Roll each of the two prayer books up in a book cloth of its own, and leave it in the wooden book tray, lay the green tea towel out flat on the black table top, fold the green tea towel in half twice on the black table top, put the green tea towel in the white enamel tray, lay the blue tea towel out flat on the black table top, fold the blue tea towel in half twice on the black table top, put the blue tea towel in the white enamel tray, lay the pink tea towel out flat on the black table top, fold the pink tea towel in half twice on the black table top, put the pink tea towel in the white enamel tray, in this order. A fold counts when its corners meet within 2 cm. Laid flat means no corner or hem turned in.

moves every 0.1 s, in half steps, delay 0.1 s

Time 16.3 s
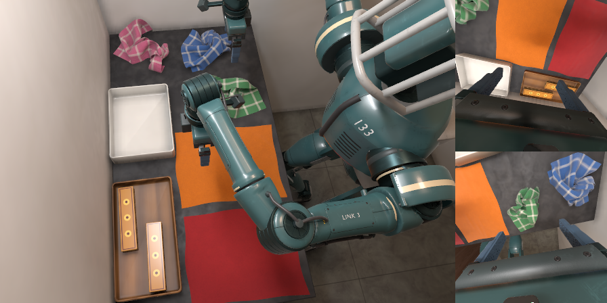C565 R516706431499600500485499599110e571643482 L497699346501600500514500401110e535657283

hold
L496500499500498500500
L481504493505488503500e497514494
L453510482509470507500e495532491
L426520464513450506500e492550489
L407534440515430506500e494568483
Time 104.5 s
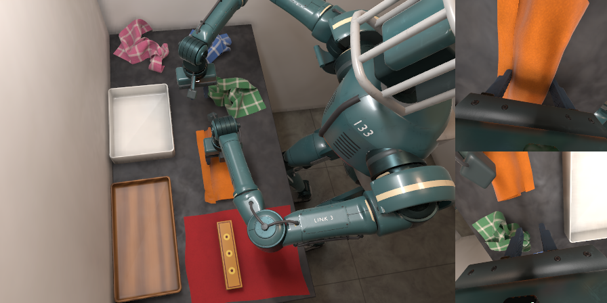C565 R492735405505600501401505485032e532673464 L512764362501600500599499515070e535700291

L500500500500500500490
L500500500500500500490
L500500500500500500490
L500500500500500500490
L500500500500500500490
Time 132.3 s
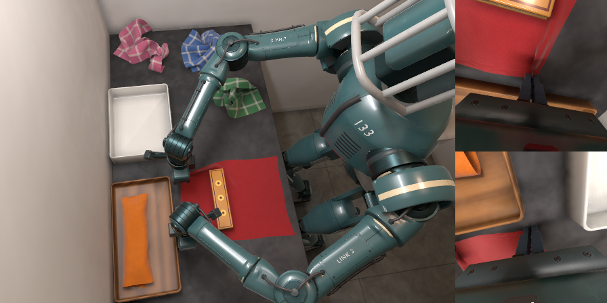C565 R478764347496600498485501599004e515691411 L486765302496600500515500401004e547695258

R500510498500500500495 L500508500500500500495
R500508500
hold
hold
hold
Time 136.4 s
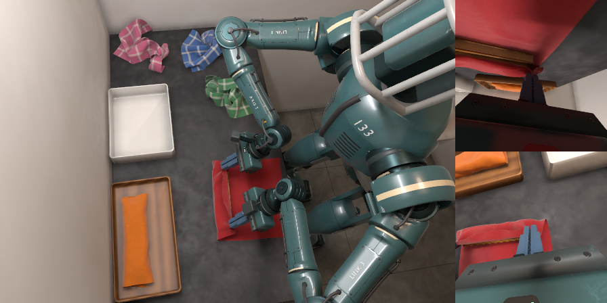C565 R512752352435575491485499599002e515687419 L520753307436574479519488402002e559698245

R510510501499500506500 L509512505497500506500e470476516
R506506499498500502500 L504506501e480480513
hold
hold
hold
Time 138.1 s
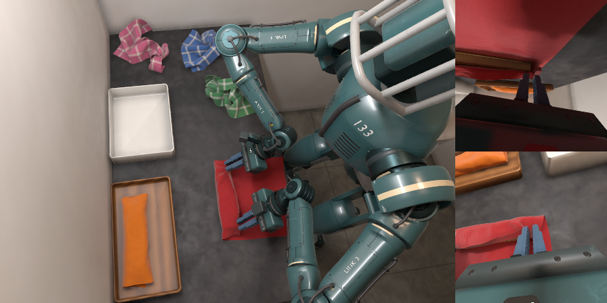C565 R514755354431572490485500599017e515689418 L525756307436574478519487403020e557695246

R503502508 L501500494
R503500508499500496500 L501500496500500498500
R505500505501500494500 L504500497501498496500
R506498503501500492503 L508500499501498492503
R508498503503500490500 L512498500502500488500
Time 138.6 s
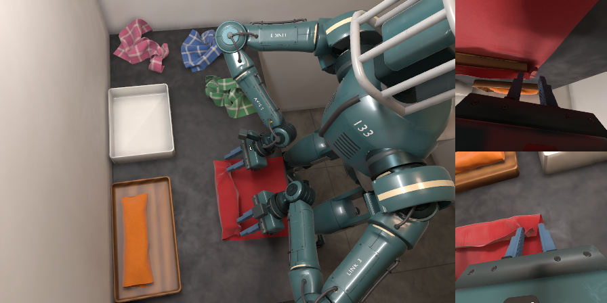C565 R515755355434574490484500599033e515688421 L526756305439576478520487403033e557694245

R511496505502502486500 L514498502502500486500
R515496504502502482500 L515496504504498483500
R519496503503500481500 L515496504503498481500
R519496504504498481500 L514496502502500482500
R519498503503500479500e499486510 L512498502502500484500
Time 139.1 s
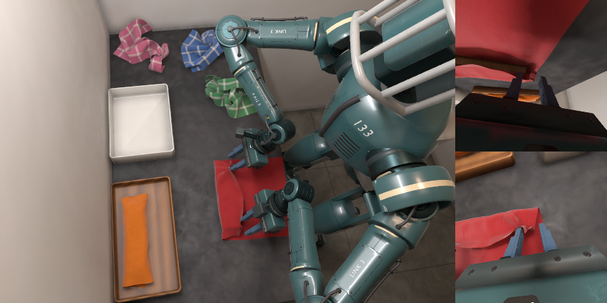C565 R520754356447585492485500599033e515686424 L531755306452585479518486403033e558691244

R521498503503500479500 L508498503502498488500
R523498503504500481500 L508498501502498488500
R527500502503500479500 L508498501502500488500
R531500504503502475500 L506498501503500490500
R533500506503502475500 L506500501503498490500
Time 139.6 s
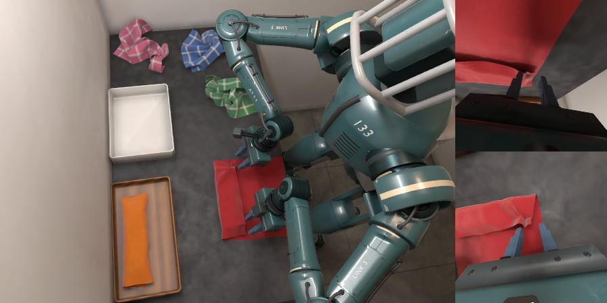C565 R526753357466594495485500599033e515685426 L533754307463591481517487402033e558689243

R535500505503500475500 L506498501500498488500
R537500503505500475500 L506498503500500488500
R537500505504500473500 L506500503503500490500
R539498505503500475500 L506500501503498490500
R539498505503500477500 L504498501501498490500
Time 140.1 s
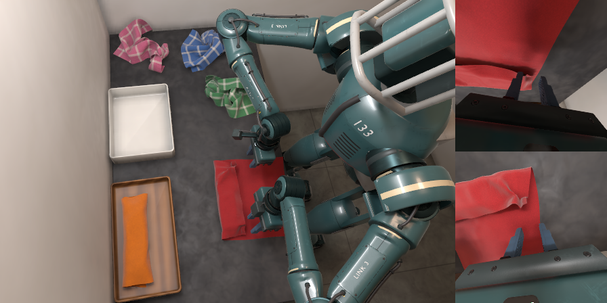C565 R535753359486599498485500599033e516687428 L535754307472594482517486402033e558688243

R539500505503500477500e500500502 L504498501501500490500
R537500505503500479500e500500500 L504498501503500490500
R535500505504500483500e500508502 L504498501503500490500
R533500504502500486500 L504498501501500490500
R529500504501500492500 L504500499501500492500
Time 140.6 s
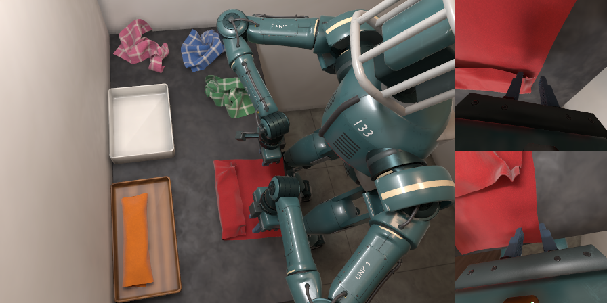C565 R546753360506600501485500599033e516688429 L536753308482597483516486402033e558687244

R527500504501500494500 L506500499501500492500
R527504502 L504500499501498492500
R524506501 L502498502501498492500
R522510501 L504498501501500494500
R523514503 L504500501501500494500
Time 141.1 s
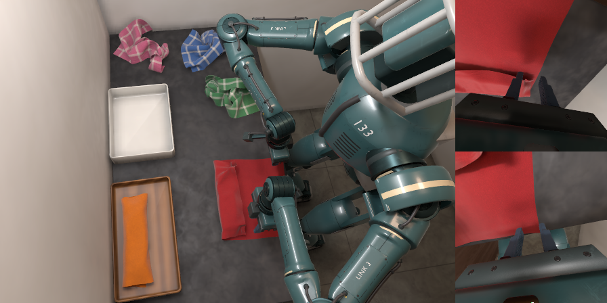C565 R553754361509600501485500599033e516691427 L537753308489598484516486402033e557687244

R523518503
R518518502 L502500500501500496500
R514514500 L502500500501500496500
R510510501 L502500500499500496500
R506506501
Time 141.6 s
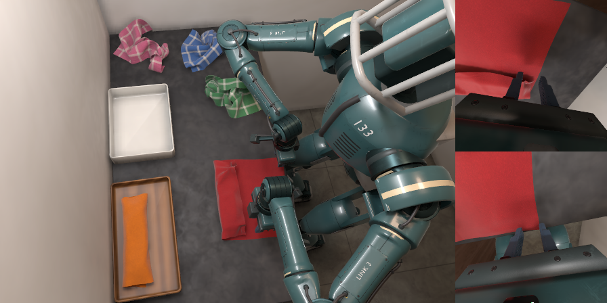C565 R558758361509600501485500599033e517694425 L538753308493599485515486402033e557687244

R502502500
hold
hold
hold
L502500502502500500500
L509502505504500497500
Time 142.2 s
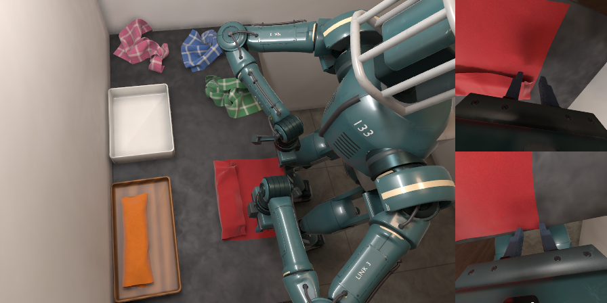C565 R558759361509600501485500599033e517695425 L538753308494599486515487402033e557687243

L519506509503502494500e507524495
L528508512505502491500e512540498
L536510513509502491500e522548495
L542510514511502488500e527550492
L548512514510500486500e533558493
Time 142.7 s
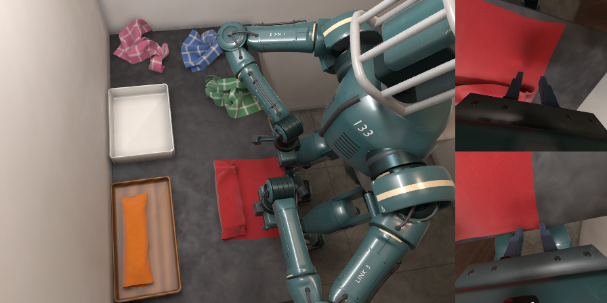C565 R558759361509600501485500599033e517695425 L547755312503600493512493401033e562697242

L550510509510500486500e542562494
L549508505508500487500e544560494
L548508499508498487500e548554495
L548508497506498487500e550548495
L544506494505498489500e548540495
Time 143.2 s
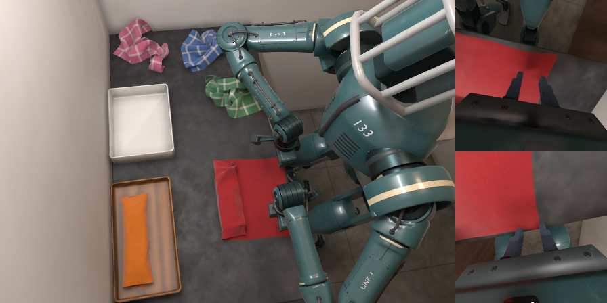C565 R558759361509600501485500599033e517694425 L561757313515599501513499401033e574712241

L537504493503496492500e544532496
L531502492503496492500e538526497
L523502493501498494500e530520498
L515502494501500496500e518510502
L508500497e510504499
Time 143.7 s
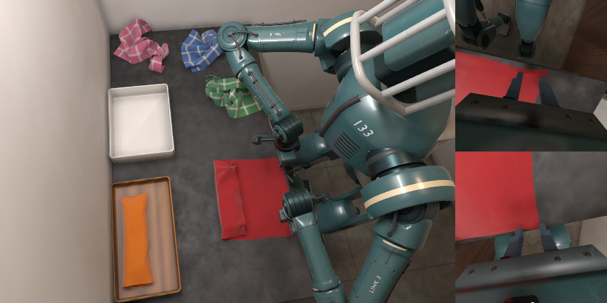C565 R558759361509600501485500599033e517694425 L567758311520598503515500401033e583718240

L502500500
hold
hold
R502504500 L500504500
R504510499 L502510500
R508514499 L504518499498500498500
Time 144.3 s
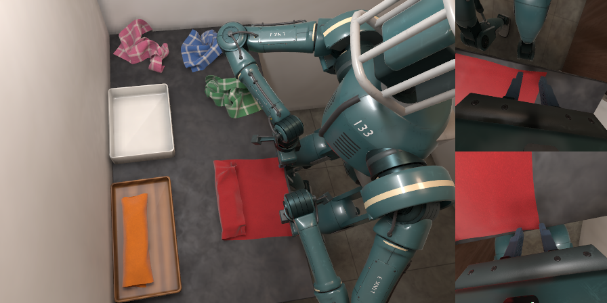C565 R558760361509600501485500599033e517695425 L567759311520598503515500401033e584718240

R510518497 L504522501
R510520497498500500500 L504524501
R510518499 L504524499
R508516499 L502522500
R506514497 L502516502498500500500
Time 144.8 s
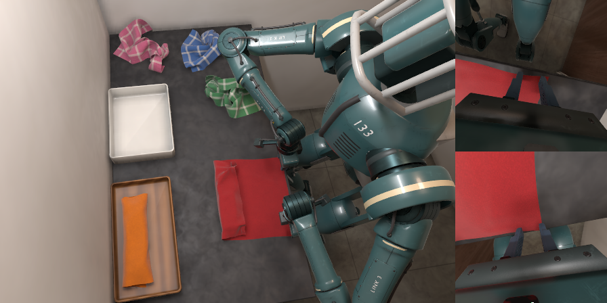C565 R561764360508600500485501599033e518699423 L568765311521598503515500401033e586720241

R504512499 L502516500
R502510500 L502512500
R502508500 L502508500
R502506500 L502506500
hold
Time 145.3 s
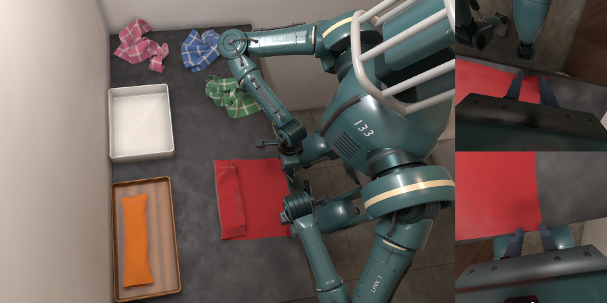C565 R561764360508600500485501599033e518699423 L568765311520598502515499401033e586720241

hold
hold
L502504500500500498500
R502504502
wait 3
R500506500 L502506500500498500500
R500506500502500500500 L502506500502498500500
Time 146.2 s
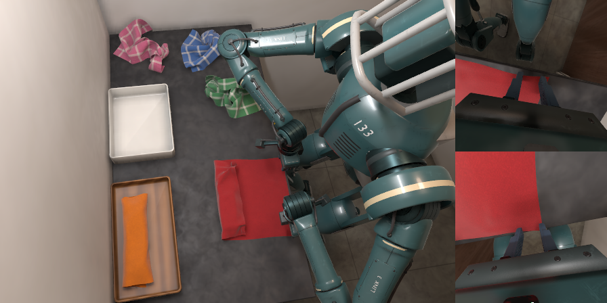C565 R561764360508600501485501599033e518699423 L568765311520598503516500401033e586720241

hold
hold
L502504500
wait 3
L502506500
L502506500502500498500
hold
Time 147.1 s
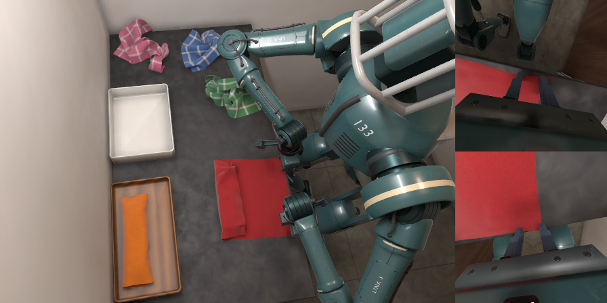C565 R561764360508600501485500599033e518699422 L568765311520598505516501401033e587719240

hold
L502506500500500500500
hold
hold
R502504500502500498495 L502506500500500498495
R502506498 L500504502
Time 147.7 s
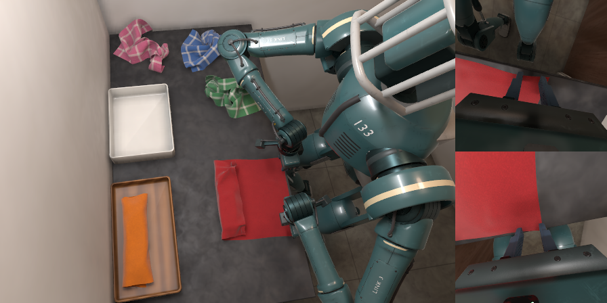C565 R561764360508600501485500599031e518699422 L568765311520598504516501401029e587719240

R501506496500500500491 L501506504500500500494
L501506506
R502506498502500500495 L501504504500500498494
R501506496 L501504504
R501506496500500498494 L501506504500500500494
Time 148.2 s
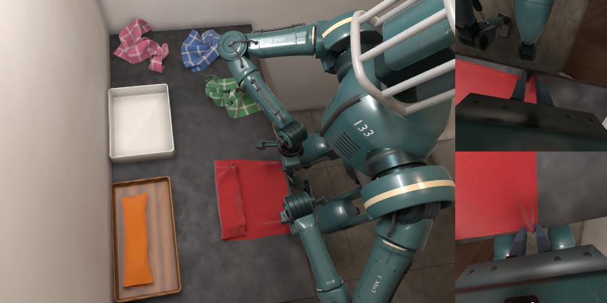C565 R561764359508600501485500599017e517699421 L568765312521598504516501401018e586720241

L499506506
R500506498502500500494 L499506504500500500494
R501506494502500500494 L499506506502500498494
hold
L501506504500500500495
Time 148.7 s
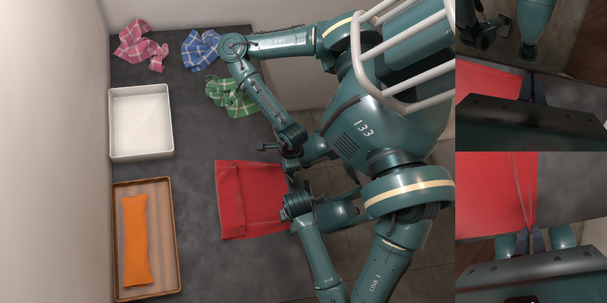C565 R562764358508600501485500599008e518700419 L568765314521598505516501401004e585721242

L500504502
hold
R500504500
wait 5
R500502500
hold
hold
R498498500501500492500 L500498500
R496492499502502486500 L500494500
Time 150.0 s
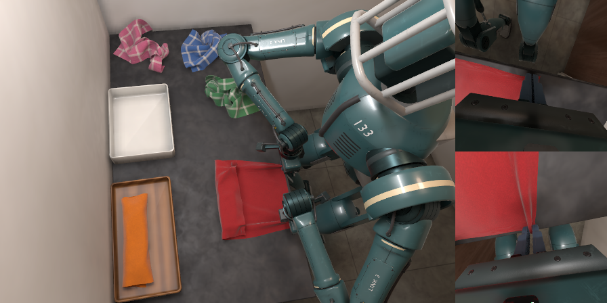C565 R562764358509600501485500599008e518700420 L568765314520598504516501401002e585721242

R492486497504502483500 L498490500498500500500
R492480499502500484500 L496484501498502500500e482488500
R488474498501500490500 L494478501e473476496
R486470498501500494500 L490472499500500498500e469468492
R481462496 L484462498e465464493
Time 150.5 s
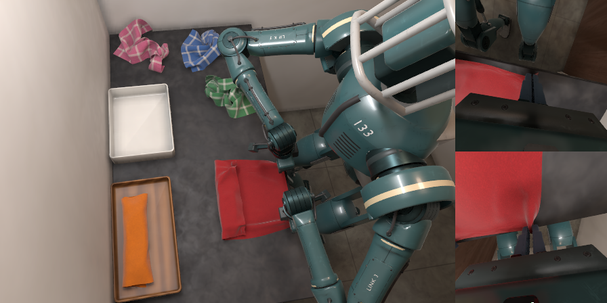C565 R559758357522598503485500599008e517697423 L567759314521598503515500401002e579717241

R477456497500500498500 L477454497502500498500e465458493
R473452498 L475452495501500496500e465456497
R471452496502500498500 L471450496e465454497
R471456494 L469452496500500498500e467456498
R469460494 L467458496502500498500e476464499
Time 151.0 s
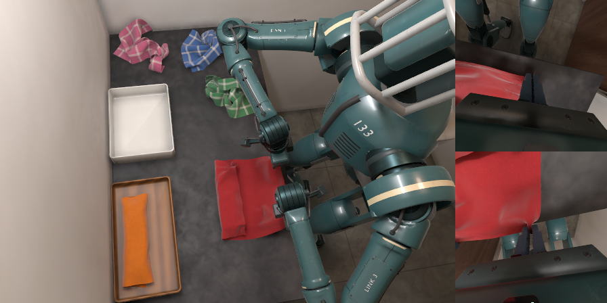C565 R552745356524597504485500599008e516689425 L560746312523597503515500401002e570705240

R465462495500500498500 L465462497501500496500e476464501
R463466495501500496500 L463466495e476462503
R459468494 L459468494499500496500e478462501
R455468494502500498500 L455468492e478456501
R451470493499500496500 L451468493502500498500e479464507
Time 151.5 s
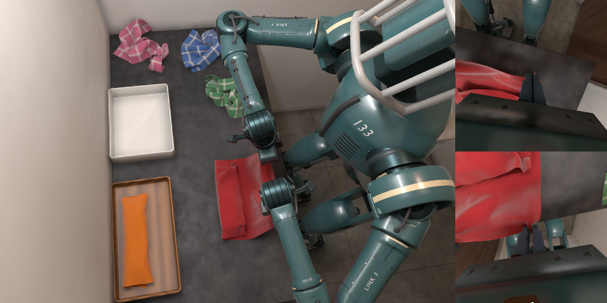C565 R543736355526597504485500599008e515683426 L550738311526596504515500401002e564694240

R447472493499500496500 L449470493502500498500e481468507
R447476493 L449474493499500496500e477464509
R449480493502500498500 L449478493499500496500e478474513
R451486493501500496500 L451484493501500496500e482478513
R451490493501500496500 L453492492501500496500e482474513
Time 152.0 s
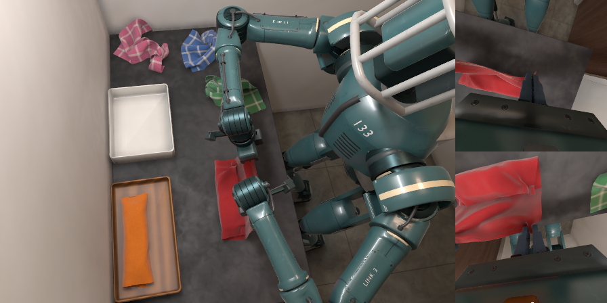C565 R528729353529596505485500599008e515680424 L536730309530595505515500401002e558686243

R451498493501500496500 L453498492499500496500e480480515
R453504492499500496500 L453502492499500496500
R453508492499500496500 L453506492501500496500e480492519
R453510492501500496500 L453510494501500496500e480486519
R453514494501500496500 L453514492501500496500e477490523
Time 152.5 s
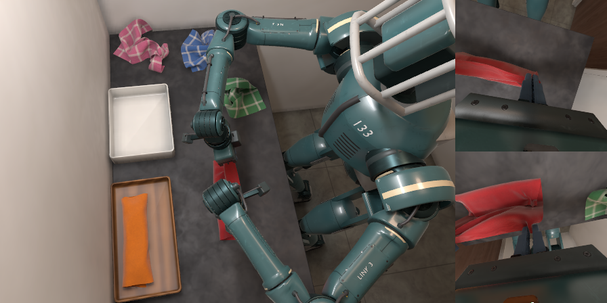C565 R514730350534594505485500599008e514681420 L522731307534594506515500401002e553682247

R453516494501500494500 L453516492499500496500
R455518494 L457516494499500496500
R459518494501500496500 L459518494501500494500
R463520495501500496500 L463520495501500494500
R467520494501500496500 L467522496499500496500
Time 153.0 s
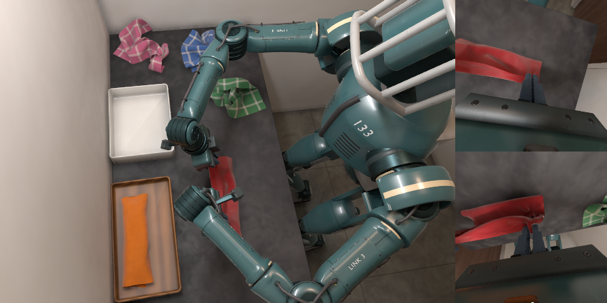C565 R503734349539592506485500599008e514683412 L511735305539592506515500401002e547684254

R471524496501500496500 L473524496499500496500
R475526497499500496500 L475526495501500496500
R475530497499500496500 L475530495501500496500
R477534497501500496500 L477534497499500496500
R479538497501500496500 L479538497499500496500
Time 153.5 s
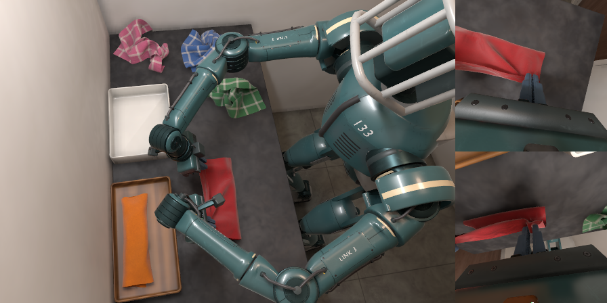C565 R495742348544590507485500599008e515687404 L503743304543590507515500401002e543687261

R481538497 L484540498501502496500
R488538498500500498500 L488538498501500496500
R492536499501500496500 L492534499499500496500
R496532499501500496500 L496534501499500496500
R498532500 L498532500
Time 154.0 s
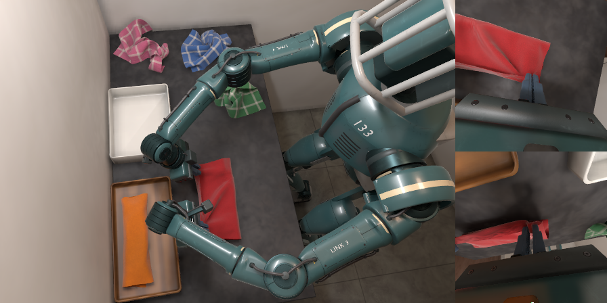C565 R492752347547588507485500599008e518692396 L500753304547588507515500401002e540692267

R500532500500500498500 L500532500502500498500
R500530500499500496500 L500530500501500496500
R500524500 L500524500
R500516500 L502518500
R500510500 L502510500
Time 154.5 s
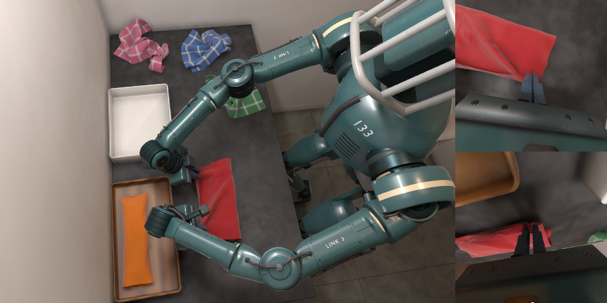C565 R492759347549587507485500599008e520696392 L500760304549587508515500401002e540696270

L500504498
hold
hold
R498500502500500498504 L500500498500500498510
R497500505500500498512 L499500494500500498518
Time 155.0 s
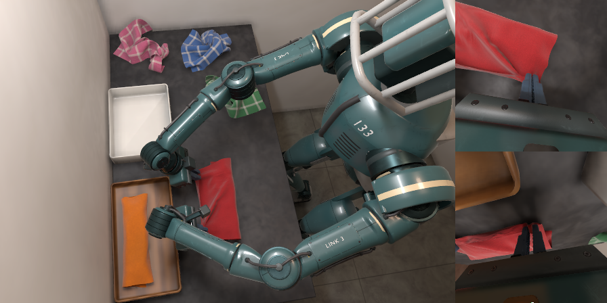C565 R492760347550587507485500599008e520696391 L500761303550587508515500401006e540696270

R497500506 L499500492
R497498508500500500520 L499498490500500500513
R497500508 L499498492
R495500507500500502517 L497500492
R493496505 L495496493
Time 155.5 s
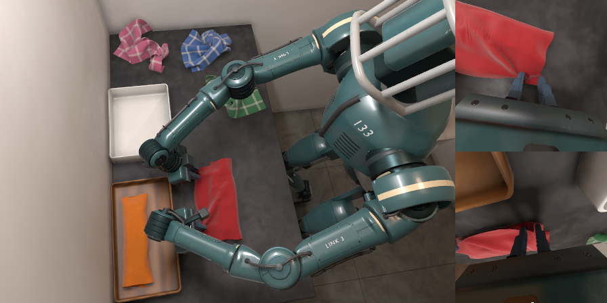C565 R491760349550587507485500599030e520696393 L499761301550586508515500401028e540696270

R490492503 L491492495498500502504
R490488499500500502500 L488486498498498502500
R490484499500500502504 L487482496498498502500
R490480501500500502500 L489482495499498504500
R492480501499500504500 L492484497497496505504
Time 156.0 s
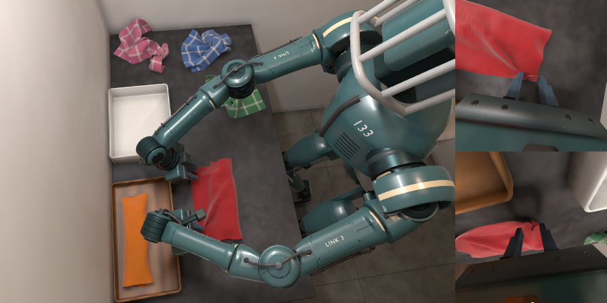C565 R488756350548587507485500599034e519694392 L497757300548588507516499401032e539694270

R494482503499500504500e491482519 L496486501497494505500
R497484508501500504503 L500488502496494503503
R499484510501500504500 L503490504494490503500
R502484514499500506500 L503490508493488505503
R502482518499500506500 L505490509493484507500
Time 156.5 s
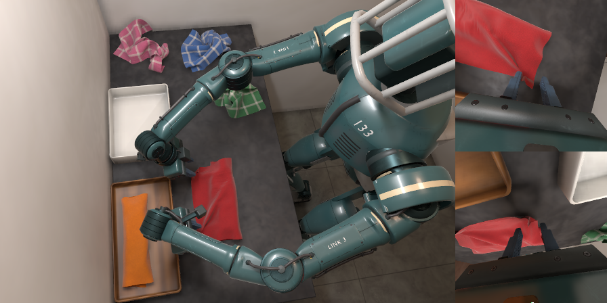C565 R488751352544590507485500599037e516690400 L496754301544590506524495403042e540691267

R501480520499500506500 L507490509491482507504
R501480522499500506500 L508490511491480505500
R502480526499500506504 L508490515491478505503
R502480530499500506500 L510490517489476508500
R502480532499500508505 L510492517489474508504
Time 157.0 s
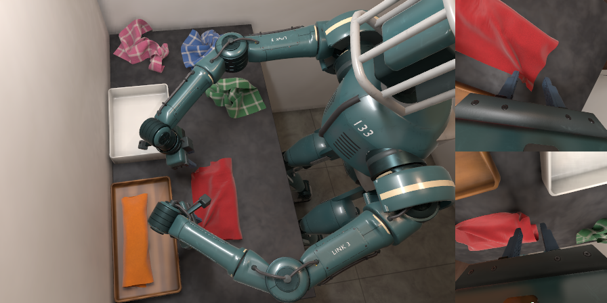C565 R488746358538592506485500599041e515687413 L498752304538592506541489409049e542690262

R502480532499500508500 L512492516489472508500
R502480532497500508500 L513492518489472508503
R503478534497500508500 L513492520489470510500
R501478536499500508500 L513492520489468510504
R501480538499500508500 L515492520489468510500
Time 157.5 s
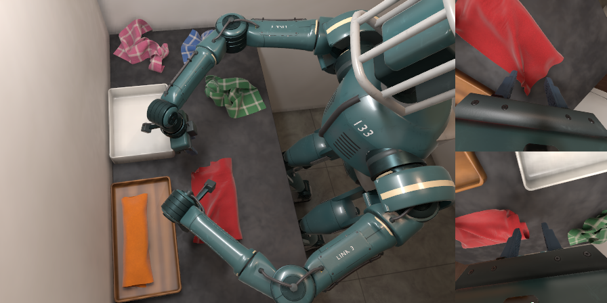C565 R489741367530595504485500599042e515684426 L502749309529596505565484425060e545688259

R503480538499500508503 L515492520491466509503e505486489
R503480538499500508500 L513492522491466509500
R503480538499500508504e512478547 L513492522491466507504
R501482538499500508500e512482541 L515494522493466507500
R503482536499500508500 L515494520493468509503
